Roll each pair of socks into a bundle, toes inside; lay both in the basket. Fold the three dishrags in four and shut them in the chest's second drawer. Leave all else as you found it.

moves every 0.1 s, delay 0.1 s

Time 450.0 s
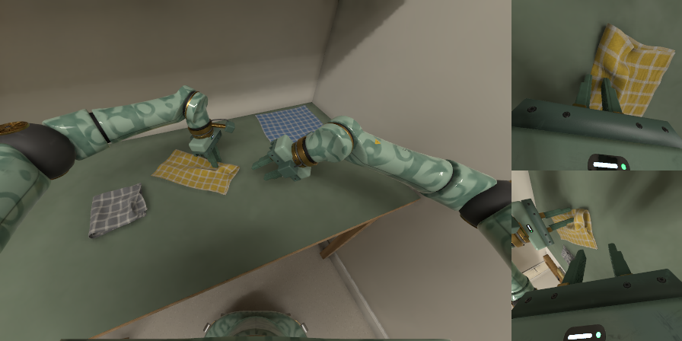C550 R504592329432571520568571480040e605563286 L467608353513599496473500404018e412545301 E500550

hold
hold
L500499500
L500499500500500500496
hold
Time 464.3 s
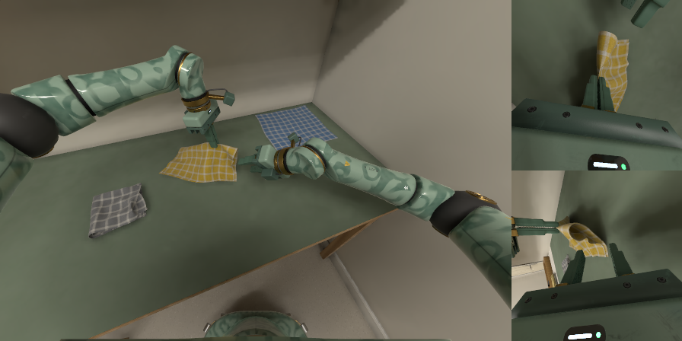C550 R493598341428556542565575512043e597573286 L469588354513599496473500404002e413533302 E500550

hold
hold
hold
L500500500
L500500501
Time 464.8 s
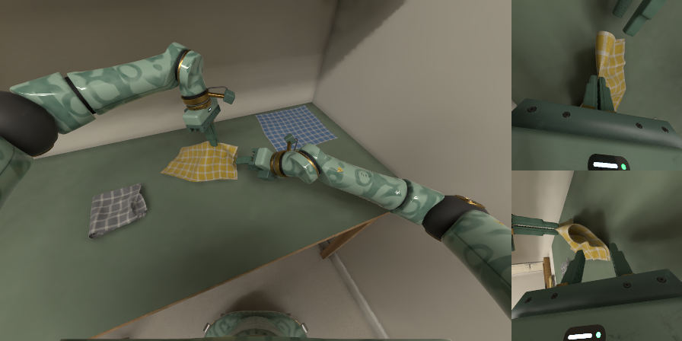C550 R491599342428552546565574518043e595575286 L469587354513599496472500404002e413533302 E500550

R503501503500498500500 L501502505500498500500
R506501507500496500503 L501504509500496500500
R509502510500495500500 L502505512500495500500
R509501510500496500500e506487504 L502505513500494500500
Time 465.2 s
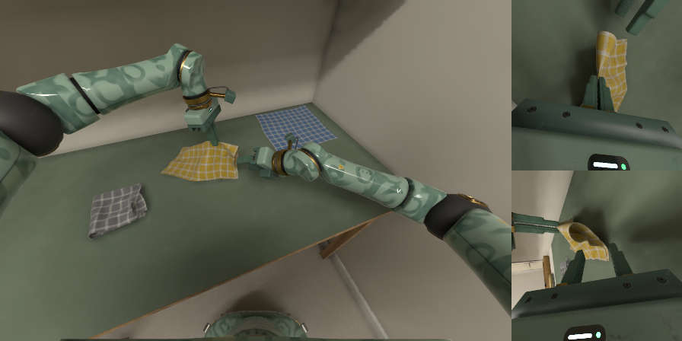C550 R493599344427552544564574519043e596574286 L470588357513599496474500403002e415533303 E500550

R508501509500496500500 L502505513500495500500
R508501509500496500500 L502504512500495500500
R505501506500497500500 L501503507
R502499502
